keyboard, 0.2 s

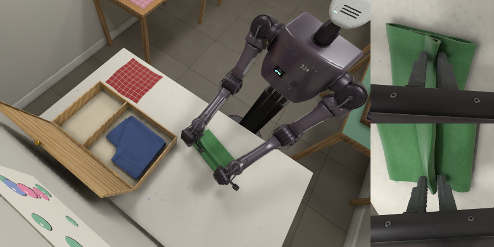R 179 1169 447, 36 88 29, -69 47 -56, 14. L 338 1170 248, 37 88 29, -69 47 -55, 14. Base. Camera 1208, 8 90 42, 100 -9 0

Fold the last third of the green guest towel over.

R> a2 r1 s1 k2 j2 z30 L> a1 r2 s1 k2 j2 z30
